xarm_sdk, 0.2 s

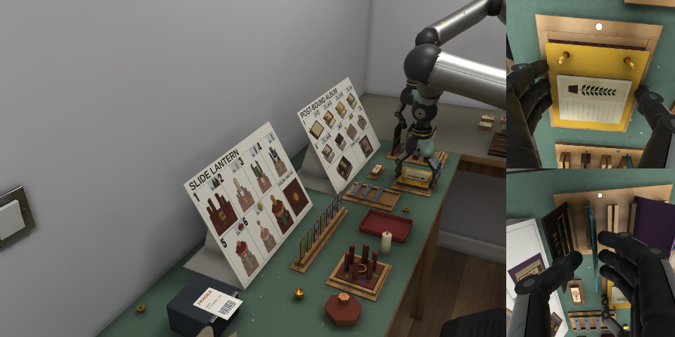R 521 -231 121, 0 0 -100, -100 1 0, 18, tips 0 -19 145, 23 17 146, 0 17 147, -23 17 147. L 439 -31 28, -3 2 -100, 100 -1 -3, 96, tips 0 60 145, 23 -53 146, 0 -53 147, -23 -53 147. Base. Camera 213 1349 785, 47 -75 -47, -86 -51 -5
right.set_servo_cartesian([520.5, -231.2, 121.0, -179.8, 0.0, -90.4])
right.set_gripper_position(119)
right.move_thumb(0.0, -18.6, 145.0)
right.move_index(23.0, 16.7, 146.3)
right.move_middle(0.0, 16.8, 146.6)
right.move_ring(-23.0, 17.2, 146.8)
left.set_servo_cartesian([438.7, -31.0, 27.6, -178.3, -1.2, 89.6])
left.set_gripper_position(646)
left.move_thumb(0.0, 60.2, 144.8)
left.move_index(23.0, -53.1, 146.5)
left.move_middle(0.0, -53.3, 146.7)
left.move_ring(-23.0, -53.4, 146.6)
base.move(0.0, 0.0, 0.0)

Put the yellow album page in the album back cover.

right.set_servo_cartesian([520.5, -231.3, 121.0, -179.8, 0.0, -90.4])
right.set_gripper_position(105)
right.move_thumb(0.0, -16.6, 145.0)
right.move_index(23.0, 15.7, 146.3)
right.move_middle(0.0, 14.8, 146.6)
right.move_ring(-23.0, 15.2, 146.8)
left.set_servo_cartesian([438.9, -30.9, 28.0, -178.4, -1.1, 89.6])
left.set_gripper_position(545)
left.move_thumb(0.0, 52.2, 145.8)
left.move_index(23.0, -49.1, 146.5)
left.move_middle(0.0, -50.3, 146.7)
left.move_ring(-23.0, -50.4, 146.6)
